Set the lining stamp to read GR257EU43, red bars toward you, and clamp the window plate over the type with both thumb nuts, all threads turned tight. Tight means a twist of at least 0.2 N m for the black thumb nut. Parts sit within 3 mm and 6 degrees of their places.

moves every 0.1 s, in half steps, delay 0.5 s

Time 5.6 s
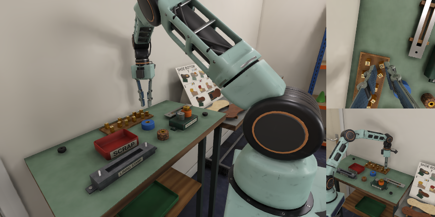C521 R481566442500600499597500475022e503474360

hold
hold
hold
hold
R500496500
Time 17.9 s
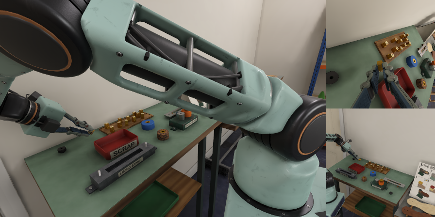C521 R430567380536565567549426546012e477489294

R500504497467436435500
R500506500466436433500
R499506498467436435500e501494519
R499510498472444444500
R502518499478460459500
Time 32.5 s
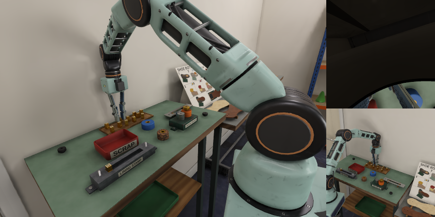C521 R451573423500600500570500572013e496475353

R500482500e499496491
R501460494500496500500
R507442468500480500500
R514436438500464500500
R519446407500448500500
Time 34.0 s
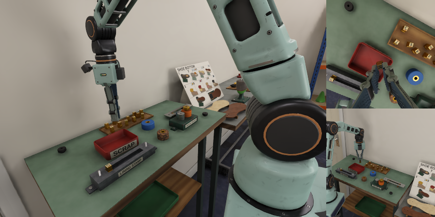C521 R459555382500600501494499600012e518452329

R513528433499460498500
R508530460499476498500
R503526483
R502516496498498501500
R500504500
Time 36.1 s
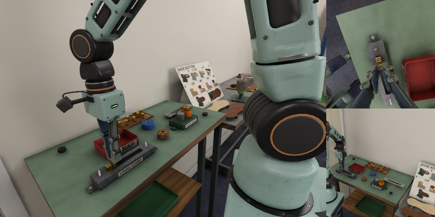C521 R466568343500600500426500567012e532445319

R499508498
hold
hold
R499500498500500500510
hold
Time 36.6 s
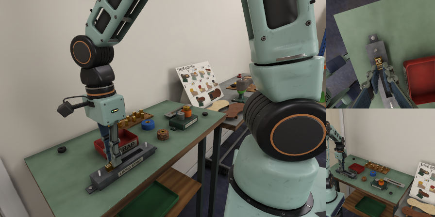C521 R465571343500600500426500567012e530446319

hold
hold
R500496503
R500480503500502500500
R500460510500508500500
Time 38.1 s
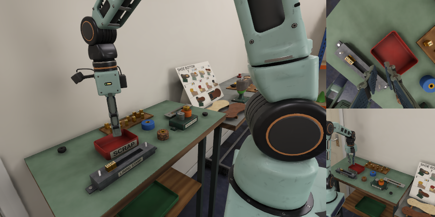C521 R463558369501600500476501597022e528447323

R488514620503578500500
R488520613501574502500
R489528594501562502500
R494532576503550500500
R495532544504528502500
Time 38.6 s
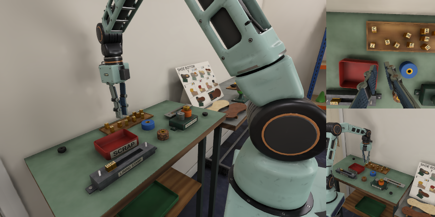C521 R460559405501600500556500583022e508459339

R497528517502512503500
R501516504501504502500
hold
hold
hold
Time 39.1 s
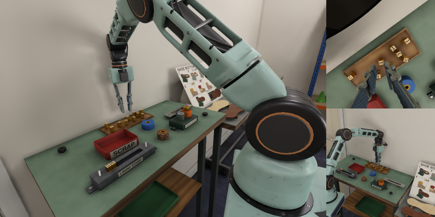C521 R458565428501600499589499545022e499473352

hold
R499510498500498500500
R499520498500496500500
R500524500
R500518503
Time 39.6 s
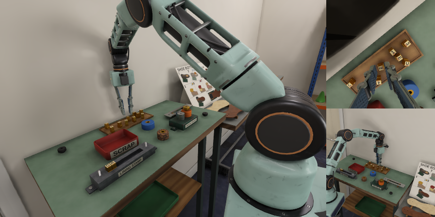C521 R458568429500600500591500542022e498475354

R500512500
R499508498500498500478
R499504498
hold
hold
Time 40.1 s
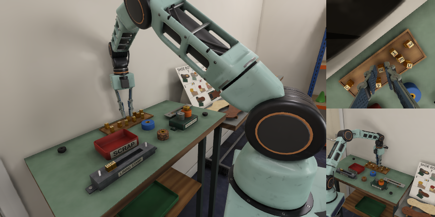C521 R458572429500600500590500544022e497476354

hold
hold
R500496500
R500478500
R501458494500504500500
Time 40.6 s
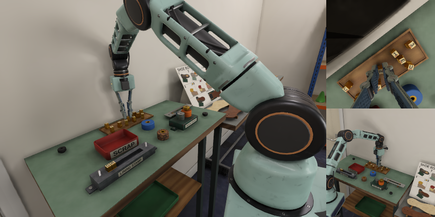C521 R458574429500600500589500545012e497477355

R506444464500516500500
R509440431502528499500
R514446403502538499500
R515460388499546498500e527442408
R516476382497550500500
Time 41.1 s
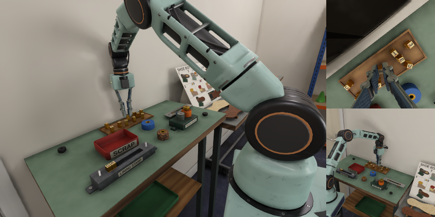C521 R458569429500600500590500543012e498475354

R516482379499550498500
R519488380499550498500
R517492381497550500500
R516498379497550500500
R517502381499548498500
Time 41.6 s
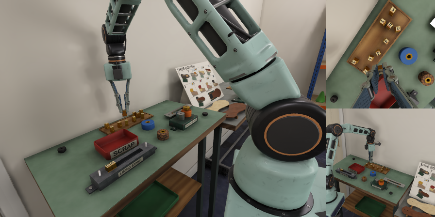C521 R461557406500600501599500513012e504462336

R516508379499550498500
R517514387497548500500
R512524405497540500500
R510528429499532498500
R505530456499520498500
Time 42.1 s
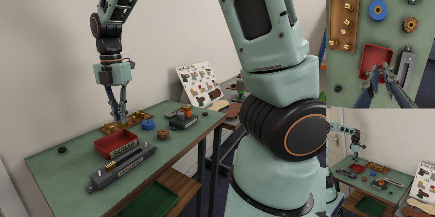C521 R465555370500600501593501462012e524448314

R501526482498508501500
R499516496
hold
R500500500
hold
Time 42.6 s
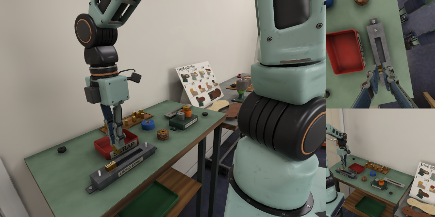C521 R468561347501600501576500435012e533445311

hold
R500504500
R499508498
R499510498
R499508498
R499508498
R500510500
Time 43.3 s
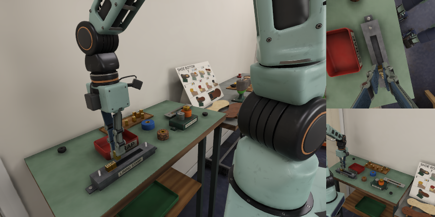C521 R468564346500600500574500433012e532445310

R500510500
R500510500
R500510500
R500510500
R499510498
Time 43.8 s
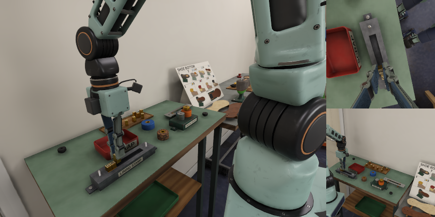C521 R468567346500600500574500433012e530446310

R498508497
R499508498
R500508500
hold
R500502500
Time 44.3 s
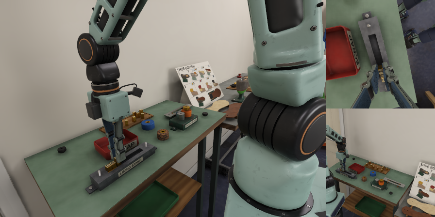C521 R468570346500600500574500433012e528447309

hold
hold
R500500500500500500510
hold
hold
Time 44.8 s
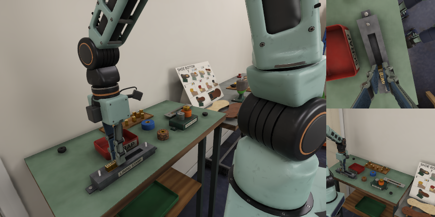C521 R468571345500600500574500433012e526447309

hold
R500496500
R500478500
R497460507
R491452539
R482452575e476506505
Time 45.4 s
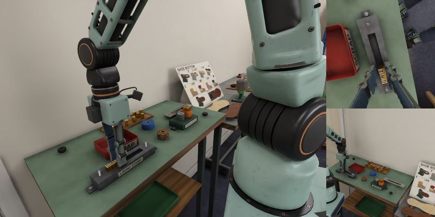C521 R468571345500600500574500433022e526447309

R477462601
R473476613
R474488618
R474496618
R474502618
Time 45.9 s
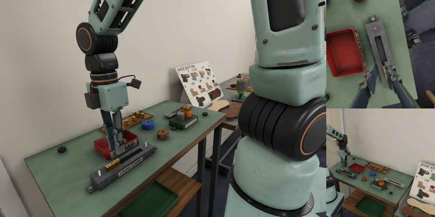C521 R466563351500600500574500433022e530446310

R474506618
R474512610
R476520606
R480530588
R485534568
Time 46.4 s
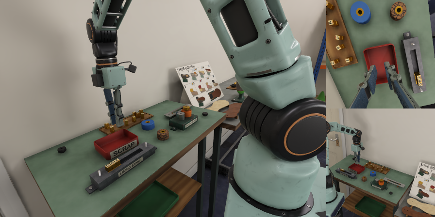C521 R460558382501600500574499433022e512453317

R490532537
R493528515
R498516504
hold
hold
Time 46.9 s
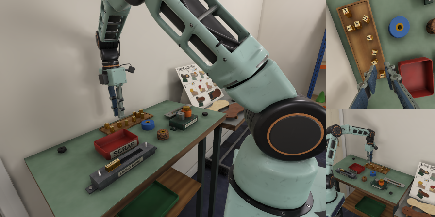C521 R454564412501600499574499433022e494470338

hold
R499510498
R500520500500502500500
R500522500
R500520500
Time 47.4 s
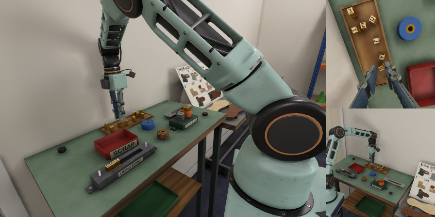C521 R453568414500600500574500433022e493472340

R500514500
R500510500500500500478
hold
hold
hold
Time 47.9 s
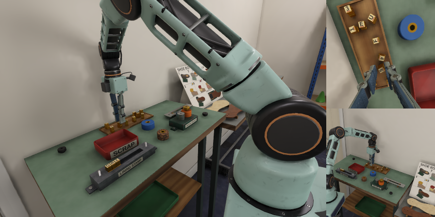C521 R453572414500600500574500433022e492473340

hold
hold
R500496500
R500478500
R501458494
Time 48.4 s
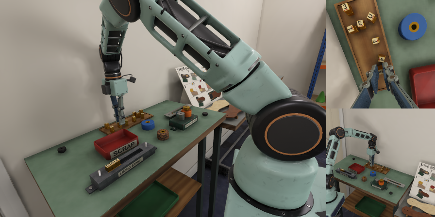C521 R453574414500600500574500433012e492473340

R509442469
R518436440
R525444412
R530460394
R531474386e562448425
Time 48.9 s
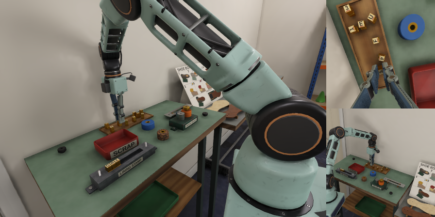C521 R453570414500600500574500432012e492473340

R532482388
R532492388
R534498387
R532506388
R530514394
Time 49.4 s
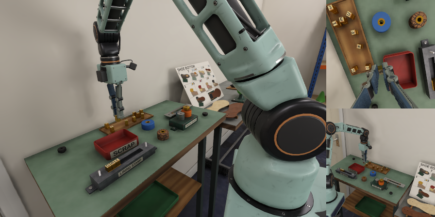C521 R460556389499600501574501433012e508456321

R524524411
R519530431
R511532460
R504526485
R502516496
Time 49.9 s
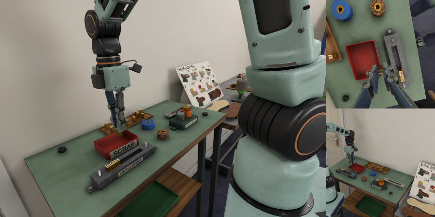C521 R468557359500600501574501433012e531446312

R500504500
hold
hold
R500502500
R500506500
